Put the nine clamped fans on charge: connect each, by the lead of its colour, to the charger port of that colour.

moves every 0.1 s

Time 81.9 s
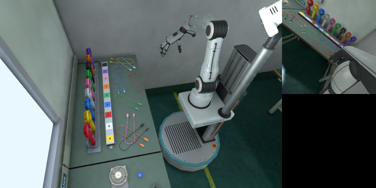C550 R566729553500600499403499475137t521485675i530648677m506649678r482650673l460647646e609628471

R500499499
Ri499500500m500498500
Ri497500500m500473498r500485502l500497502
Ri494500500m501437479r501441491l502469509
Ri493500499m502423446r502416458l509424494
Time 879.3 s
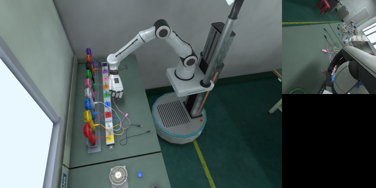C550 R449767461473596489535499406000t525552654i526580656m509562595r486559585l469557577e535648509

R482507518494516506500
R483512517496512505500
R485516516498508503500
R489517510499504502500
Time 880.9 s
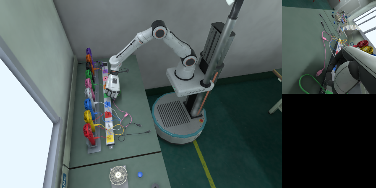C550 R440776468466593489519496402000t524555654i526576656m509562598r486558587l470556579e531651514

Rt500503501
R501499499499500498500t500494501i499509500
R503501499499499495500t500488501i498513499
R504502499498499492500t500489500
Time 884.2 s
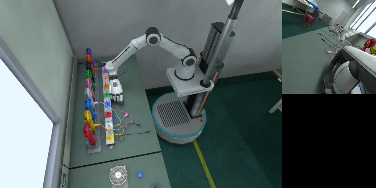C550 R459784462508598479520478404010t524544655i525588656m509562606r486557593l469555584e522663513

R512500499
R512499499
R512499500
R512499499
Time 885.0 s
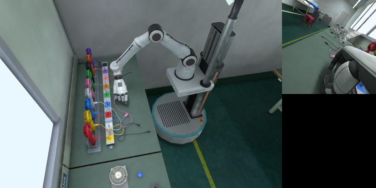C550 R468783462508598479520478404009t524545655i525588656m509562606r486557593l469555584e526657513

R500482500
R501483501
R501490501
hold
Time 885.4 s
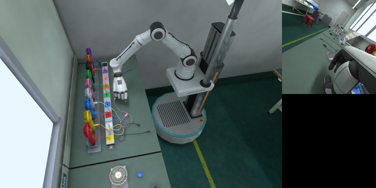C550 R468777462508598479520478404009t524545655i525588656m509562606r486557593l469555584e529654513

R500500500
hold
hold
R486500504499500506500
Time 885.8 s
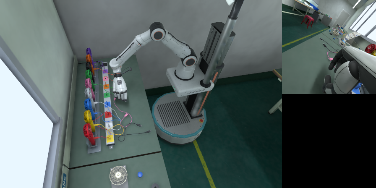C550 R467777462508598479520478404009t524545655i525588656m509562606r486557593l469555584e529654513

R471501508497499511500
R466501509496499512500
R466502509496499513500
R467502509496499514500
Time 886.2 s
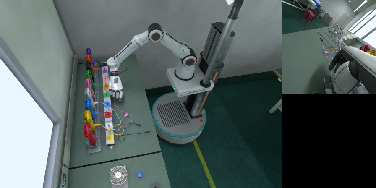C550 R452778465492596474525477406009t524545655i525588656m509562606r486557593l469555584e525658516

R469502509497499513500
R478507506498500508500
R489512503
R497513501
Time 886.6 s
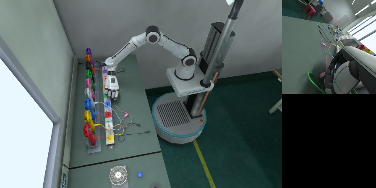C550 R442781467481594471529477407009t524545655i525588656m509562606r486557593l469555584e521664517

R499510500
R501506500
R502503500
R506501500
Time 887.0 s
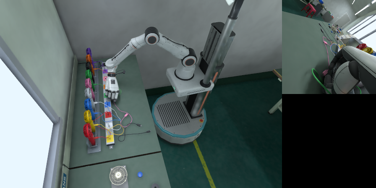C550 R441784467480594471529477407009t524545654i525588656m509562606r486557593l469555584e520665517

R509501499
R512501497
R514501496t502499501
R514501495
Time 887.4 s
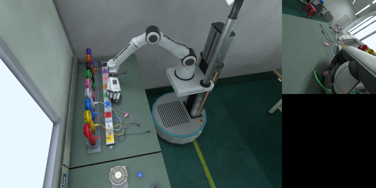C550 R445784466480594471529477407009t523545654i525588656m509562606r486557593l469555584e522663517

R514501495
R514501494
R514501493
R512501494t503499501
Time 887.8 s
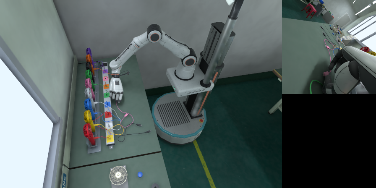C550 R451784464480594471528478407009t523545654i525588656m509562606r486557593l469555584e524659516

R509500495
R506497498
R501493501
R494488504
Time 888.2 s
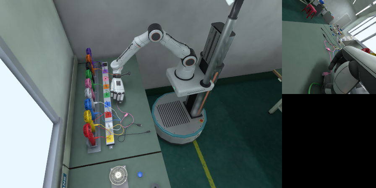C550 R453783463480594471529477407010t526544655i525588656m509562606r486557593l469555584e526658515

R487485506t499501500
R484487505
R484491502
R490495500
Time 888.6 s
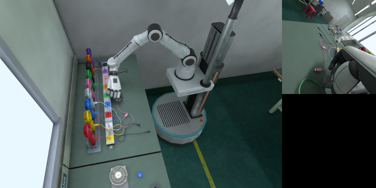C550 R447778464480594471528477407010t525545655i525588656m509562606r486557593l469555584e524659516

hold
hold
hold
R502497499502497500500t499501499i500499500
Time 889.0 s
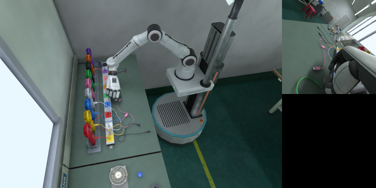C550 R445778464480594471528477407009t525545655i525588656m509562606r486557593l469555584e524660516

R503495498503494499500t500505498i501495498m500500497r500501498l501501498
R505495497504491497500t500502499i500498499m500500499r500501500l501500500
R505497497506489497500t501505498i501495498m500500497r500501498l501501498
R505498496507487497500t500499500i500500501m500500502r500500501l500500501
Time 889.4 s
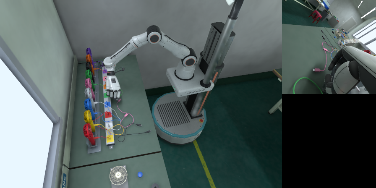C550 R447776463486596475540482410005t525548654i526585655m509562604r486558592l470556584e523662514

R506499495507486496500t500503499i500496499m500500498r500500498l500500498
R505501496507486496500t499498502i499502502m500500502r500499502l500499502
R505501496507486496500i499502501l500500501
R506501496507487497500
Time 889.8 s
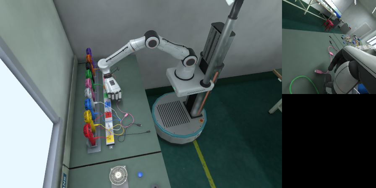C550 R450777462497599483558488419004t525548654i525586657m509562604r486557593l470555584e519668509

R506501496507487497500i500501500m500500501
R505502497507488497500t500499500
R503503498506490497500
R504504498504492498500
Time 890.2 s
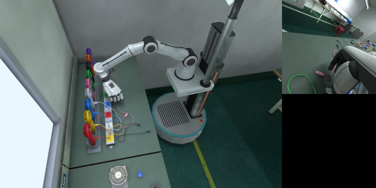C550 R452778461503600493571493430006t524547655i525586657m509562605r486557594l470556584e516676503

R504504498503495499500
R502502499502497499500
hold
hold
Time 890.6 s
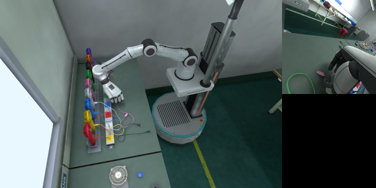C550 R452779460505600497575494434006t524547655i525587657m509562605r486557594l470556584e515679501

hold
R504506505499501500500
R506511509499502501500
R505513508499502501500
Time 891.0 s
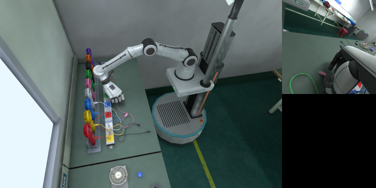C550 R454782462504600496574494433006t524547655i525587657m509562605r486557594l470556584e515677503

R503510503
R501508501
R501504501
R501501501
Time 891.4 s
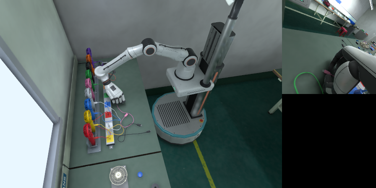C550 R454786463504600495574494432006t524547655i525587657m509562605r486557594l470556584e515678503

hold
R501501500
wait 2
Rt500505500i500495500
hold
Ri500495500
